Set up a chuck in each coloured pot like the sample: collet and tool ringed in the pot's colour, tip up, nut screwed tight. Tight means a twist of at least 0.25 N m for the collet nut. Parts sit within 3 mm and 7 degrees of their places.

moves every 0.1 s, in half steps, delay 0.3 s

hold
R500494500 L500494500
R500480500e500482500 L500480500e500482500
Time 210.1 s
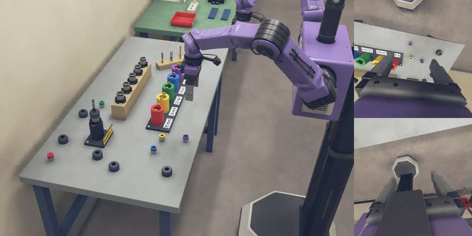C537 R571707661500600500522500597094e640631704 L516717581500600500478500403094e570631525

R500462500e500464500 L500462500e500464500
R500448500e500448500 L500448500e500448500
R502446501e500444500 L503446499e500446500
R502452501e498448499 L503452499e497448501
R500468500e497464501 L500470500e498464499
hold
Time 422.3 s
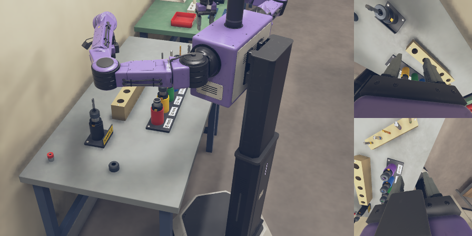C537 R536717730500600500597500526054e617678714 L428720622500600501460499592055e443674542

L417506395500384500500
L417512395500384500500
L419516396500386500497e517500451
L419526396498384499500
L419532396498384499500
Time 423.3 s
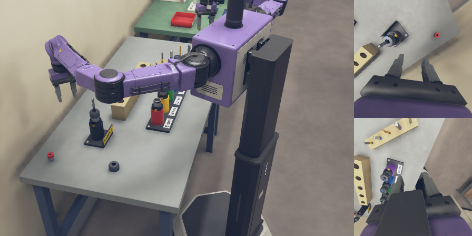C537 R536717730500600500597500526054e617678714 L392726578501600500416501446048e449670517

L443624428499394502500e489538524
L456636445499402502500e486544533
L470638461499414502500e488548538
L484620478499432502500
L492594491499452502500
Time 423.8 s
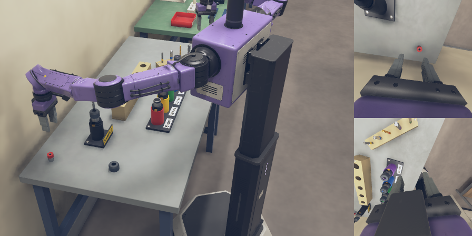C537 R536717730500600500597500526054e617678714 L377747559501600500483500401048e449675517

L498556499499474502500
hold
hold
hold
L499500502502500501500
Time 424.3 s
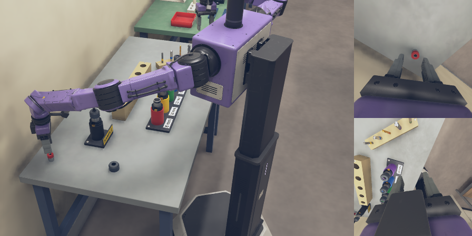C537 R536717730500600500597500526054e617678714 L374768555501600500525500403048e447684525

hold
hold
L500500500
hold
L501502498500500500496
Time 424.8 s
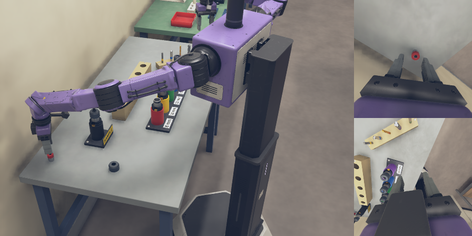C537 R536717730500600500597500526054e617678714 L374769555500600500525500403048e447684525

L504516493
L508530488498500499497
L507538490
L504538495
L503528499
L500518500
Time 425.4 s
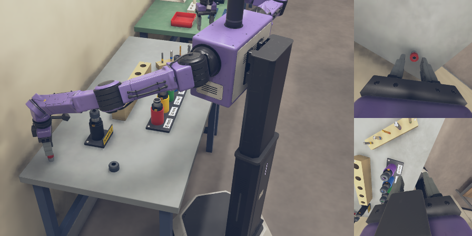C537 R536717730500600500597500526054e617678714 L375772554500600500525500403041e447685525

hold
L501502498500500500503
hold
L501500498500500500460
L500500500500500500460
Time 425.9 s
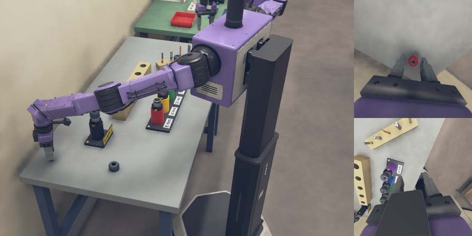C537 R536717730500600500597500526054e617678714 L375777553500600500525500403041e447687527

L500500500500500500473
hold
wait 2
L500466500
L500432500e506470468
L503392503e511454451
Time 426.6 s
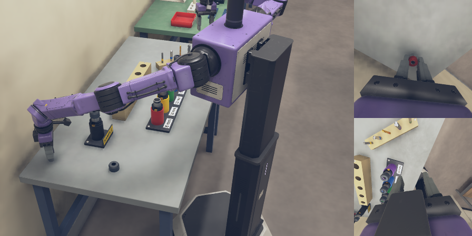C537 R536717730500600500597500526054e617678714 L375777553500600500525500403024e447687527

L512372508
L522362515
L531364520500500500500
L546370529
L558378537e522464456
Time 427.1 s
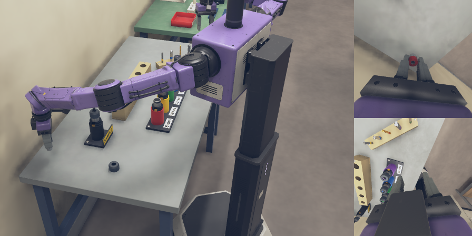C537 R536717730500600500597500526054e617678714 L376759554500600500525500403024e448681520

L572388543e523474461
L583400551
L593412558
L600424564
L607440568
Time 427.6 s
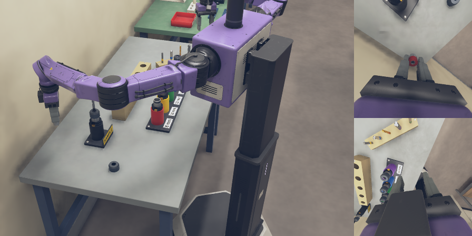C537 R536717730500600500597500526054e617678714 L387733561499600500525500403024e453671509

L612452572
L617466576
L619474576
L618486580e488492517
L618494580
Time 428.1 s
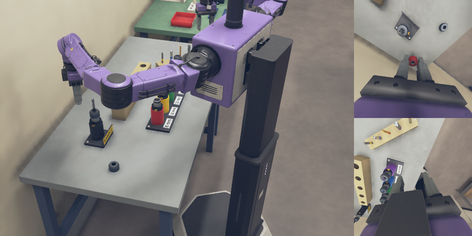C537 R536717730500600500597500526054e617678714 L409719574499600500525500403024e456667505

L616502584
L615510583
L615518583e470488558
L613524583
L611532582
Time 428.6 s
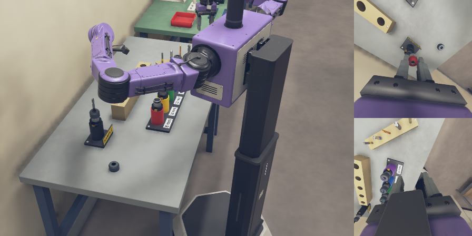C537 R536717730500600500597500526054e617678714 L434717591499600499525500403024e454664509

L611538582e468492591
L609546580e470502597
L609554573
L605566560
L598574541
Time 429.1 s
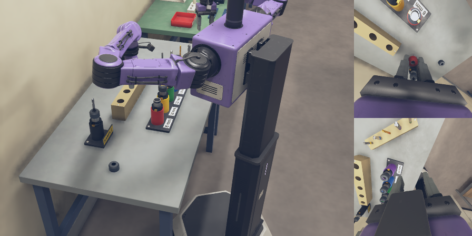C537 R536717730500600500597500526054e617678714 L457723609499600499525499403024e447661524

L578572518e491534556
L555562498
L530540490
hold
L503506497
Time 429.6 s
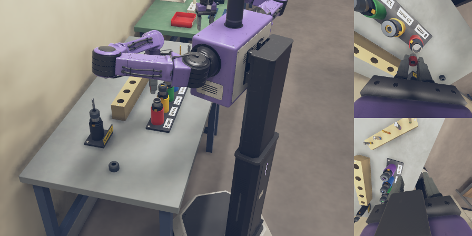C537 R536718731500600500597500526054e617678714 L477737618499600499525499403024e443664544

hold
hold
hold
hold
L503516499
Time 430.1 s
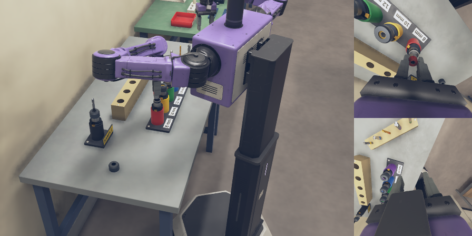C537 R536717730500600500597500526054e617678714 L480741617500600500525500403024e442667544

L505534497
L507546498
L504544499
L500528500
L500514500
L500504500502500501500
